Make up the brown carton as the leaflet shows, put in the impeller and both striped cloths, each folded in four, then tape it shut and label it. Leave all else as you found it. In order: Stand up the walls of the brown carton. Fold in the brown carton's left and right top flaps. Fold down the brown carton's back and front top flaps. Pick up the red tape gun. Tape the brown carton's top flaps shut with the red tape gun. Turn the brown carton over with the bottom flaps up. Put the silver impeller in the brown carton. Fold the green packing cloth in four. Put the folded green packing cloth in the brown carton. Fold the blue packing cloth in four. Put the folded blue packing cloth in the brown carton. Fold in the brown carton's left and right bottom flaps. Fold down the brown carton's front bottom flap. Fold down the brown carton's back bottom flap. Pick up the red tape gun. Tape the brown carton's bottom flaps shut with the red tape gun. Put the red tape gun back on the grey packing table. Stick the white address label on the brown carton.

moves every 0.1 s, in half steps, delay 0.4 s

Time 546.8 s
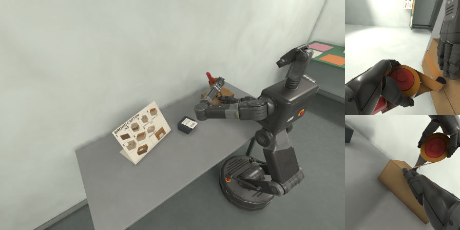C542 R604760547466590526433457561030t555604574i527644596m504654602r482646595l460623584e714740510 L583714570479560577418532453096t515505624i521386620m504389623r487392621l472395602e533689455

Rm501496503r500499501 L474512485500498496500
Rm501498501r500499501 L473512487499498497500
Rm501499500 L473512487499500497500
Rm501498500 L473512487502500497500
Rm501500498r500498502 L474514485500500496500
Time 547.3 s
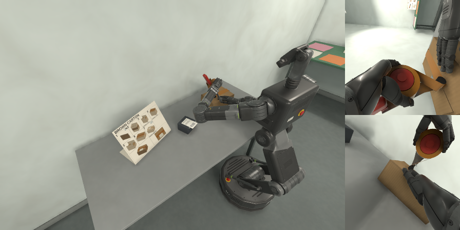C542 R604760547466590526433457561029t555604574i527643597m504653602r482646597l460623585e714740510 L577714566481558579419537454096t515505624i521386620m504389623r487392621l472395602e531689450

Rm501501497 L476514486500500496500
Rm501499498 L473512487499500497500
Rr500497504 L473512487499498497500
Ri500497504m500499502 L473512487499498497500
Rm499503500r501496505l501499501 L476514486499498497500
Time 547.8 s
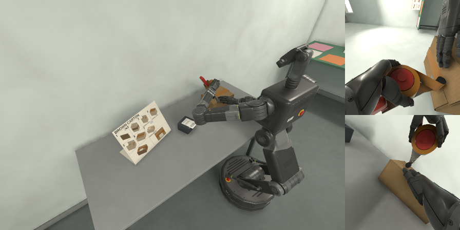C542 R604760547467591526433458561030t555604574i527644596m505655599r482646596l460624584e714740510 L572714563485557581421542455096t515505624i521386620m504389623r487392621l472395602e528688444

Rm499499504r501496504 L471514486501500498500
Ri501497503 L471514486502500497500
Rr501496505l501499501 L469514485500500496500
Ri501497503r501496505 L473514487499498497500
Ri501497504m500498503l500499502 L482512492498498499500
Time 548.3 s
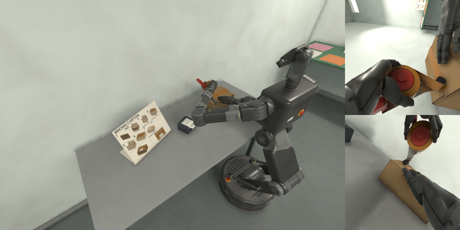C542 R604760547467591526433458561031t555604574i526645596m505657598r482646596l460624584e714740510 L566714560487555582424547456096t515505624i521386620m504389623r487392621l472395602e527686439

Rm500497503 L490512497
Rr500495505
Ri500496504l501497503 L497510501495500504500
Rm500497503l500499501
Rm500497504r501495505l501497502
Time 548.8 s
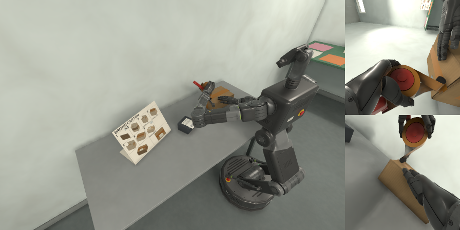C542 R604760547467591526433458561030t555604574i527644596m505655600r482646596l460623585e714740510 L561715557490553584426552458096t516505624i521386620m504389623r487392621l472395602e526684435

Rl500500499
Ri501498503 L496512500
Rr501495506l500499501 L492512498497498501500
R502514501i501498502l500500501 L487512495498498499500
Rm499497504r501495506l500501500 L485512494498500499500
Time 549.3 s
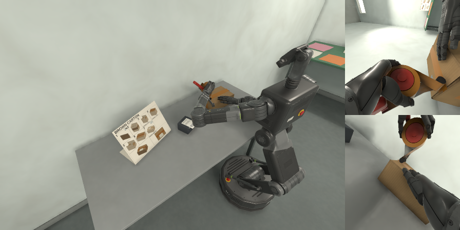C542 R604760547466590526433457560029t555604574i527643597m505654601r482645597l460622586e714740510 L561715557490553584426552458096t516505624i521386620m504389623r487392621l472395602e525683435

Ri501499501l500500501 L485512494498500499500
R502514501i500497502m499497503l500500499 L485512494498500499500
Rm500498502 L485512494498498499500
Ri500497503 L483514493501498498500
Ri500498503m500496504 L483514493499500497500
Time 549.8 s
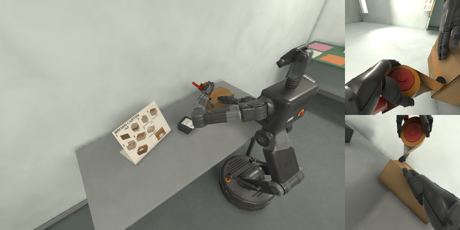C542 R604760547466590526433457560030t555604574i527644597m504654601r482645597l460623585e714740510 L559715556491552585427555459096t516505624i521386620m504389623r487392621l472395602e525683434

L484514491499500497500
Ri500497503 L483516493499500497500
L485518494499498497500
Rm499496504 L487520495499498497500
Ri500497504 L490520494498498499500
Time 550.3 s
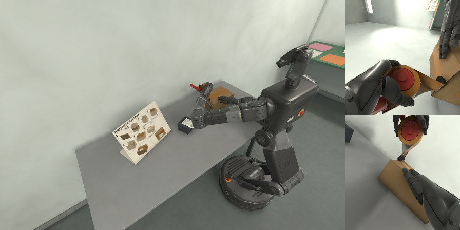C542 R604760547466590527433457560029t555604574i527644597m504654601r482645597l460623586e714740510 L556715554494550586430559460096t516506624i521386620m504389623r487392621l472395602e525683432

Ri500496504m499496505l499501497 L490522494498500499500t495480500i502527507r501508502
Ri500497503m500495506l499501497 L489524496498500499500
Rm500496505l499502496 L489526496498500499500
Ri500498503l499503495 L490530497498500499500
Rl499503494 L492534498497498501500
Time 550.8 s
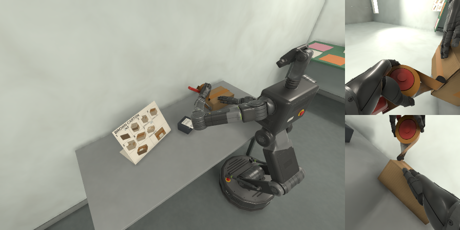C542 R604760547466590527433457560029t555604574i527643597m504653601r482645597l460622586e714740510 L554716552496547588434565462096t517505624i520386619m503389623r486392622l472395602e525684430

Rl499504493 L494536499496498500500t493481500i501531507m503516502
Rm500495505r501494505l500502497 L496538500496500500500
Rl500501499 L496540500496500500500t500477500i500521506m502511501r503506501
L497542501
Rr501493506 L499544502494500503500
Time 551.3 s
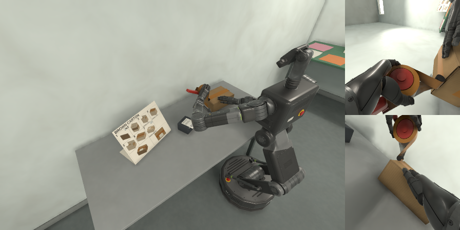C542 R604760547466590527433457560029t555604574i527643597m504654602r482645597l459624584e714740510 L552718551499544590437570465096t517503624i521385619m502388623r485391621l472395602e526686429

Ri501497503 L501544503494500503500
Rr502494506 L503544504493500501500i501523508r503507502
L500530504t496481500i501521507
Rr501494507 L499526502
Rm500495506r501494507 Lt494482500r504508502
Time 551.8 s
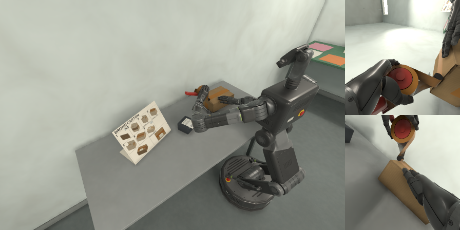C542 R603760547466590527433457560029t555604574i526643597m504654602r482644597l459625583e714740510 L550721550501541591440573467096t518499624i520384618m500385621r484389620l472395602e526688429

hold
Rr501493507 Lt492481500i502521507l501500500
Rr501494507 L499522502
R502516501i500498502m500495505 L499526502492498507500
L497530501493498505500t492481500m502512503r505507502l501501501
Rr501495506 L497534501
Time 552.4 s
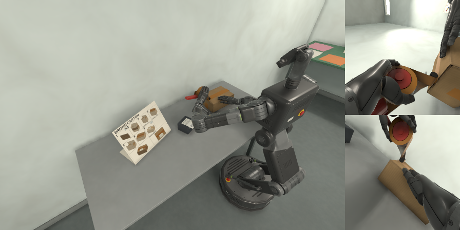C542 R604760547466590527433457560029t555604574i527643597m504654602r482644597l459625583e714740510 L550723550502540592442575469096t520499624i519384618m501386621r484388619l472395601e527690430

L496536503491500504500t492481500i503521507r505508502l502503501
L496536503i502520506m502511502l503505503
L495530502493500505500t492477501i500522507m502522504r502507502l504504502
Rr501494507 L496530500494498503500t493468502i498523507l505503501
L496536500492498502500t492467501i498522506r502506502l507507504
Rr501492508 L496538503492498502500
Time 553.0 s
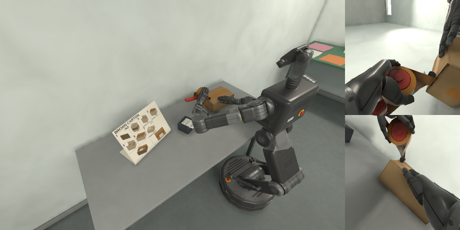C542 R604760547466590527433457560029t555604574i527643597m504654601r482645597l459625583e714740509 L550726550503539592444577469096t518499624i521388620m500387622r486388619l470393601e528692430

Rm500494506r501490509 L496538503491500504500t489465500i497521505l509507503
Rr501494505
Rr501495504 Lt488467500m505523503r504509503l510506503
Rm501495506r501495505 L498528503486498508500t487467499m505524503l510504502
hold
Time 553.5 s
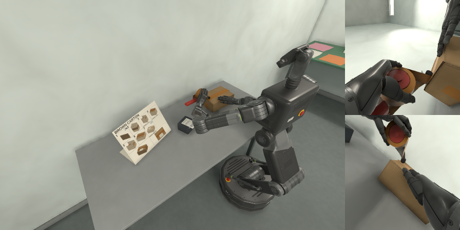C542 R604760547466590527433457560029t555604574i527643597m504654602r482645598l459625583e714740509 L549728549504536593446579472096t520500626i523390622m499387623r485387618l469393601e529695431

L501526503t486467499i497521506l511509504
Rr501494507 Lt486468499r505510503l512510505
hold
Rr501494506 L498524503488500509500t485468498i496520505m506524503r505510503l513510505
Ri500498503 L499518502489500508500
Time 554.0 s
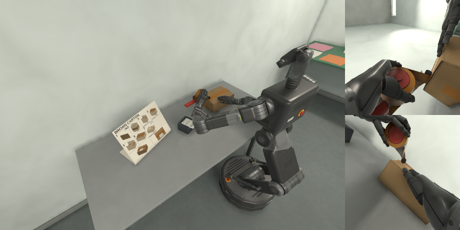C542 R604760547466590527433457560029t555604574i527643597m504654602r482645597l459625583e714740510 L549730549505534594448581473096t520499626i522389622m498385622r484386618l469391599e529696432

L499514502492498507500t484468498r504511503l513510504
Rm500494506 L500508500493498505500
Ri500498502r501494507 L498504499494500506500t483467499i495517505m505522503r503509503l513510504
L497500498495500504500
Ri500499502 L497498501495500504500i494515504m504520502l513510504
L499494502
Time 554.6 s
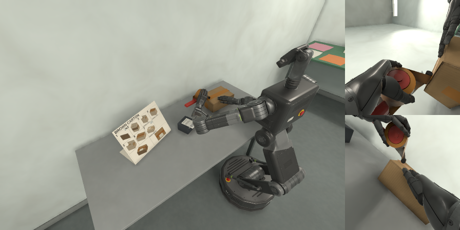C542 R604760547466590527433457560029t555604574i527644597m505654602r483645597l459625583e714740509 L549729549505533594449582474096t519501626i523391623m500387623r485388619l470393600e529696431

Rr501494506 L499490502t487462500m504518502r502509503
Ri500497503 L499488502
Ri500496504 L501488503
Ri500497503 Lt489461500i494513503r502510503l511510504
Ri500499501
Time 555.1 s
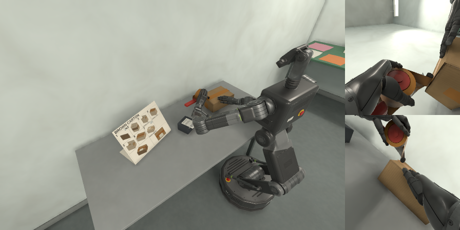C542 R604760547466590527433457560029t555604574i527644597m504653602r483645598l459625583e714740509 L549728549506533594449582474096t516506625i523393624m500389624r486390619l472394601e529696431

Lt491460501i494513503r501510503
L502496501
Rr500495506
L503490502497502505500t492459501m503516501r501511503l510507502
L505484503492504509500
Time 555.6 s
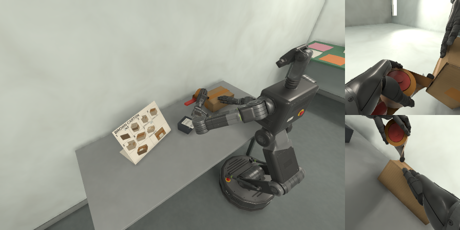C542 R603760547466590527433456560029t555604574i527643597m504653602r483644598l459625583e714740509 L548727549505534594448581473096t515507624i523395624m501391624r487391620l473396602e528694430

Rr501496505 L505480503490506510500t493459501l510506502
Rr501494506 L505482503490506510500
Rr501493507 L505482503490506510500t494459501
L507482504490506510500t494459501m503515501l510509504
Rr500495504 L507482504490506510500
Ri500498502r500495505 L509484505489508512500
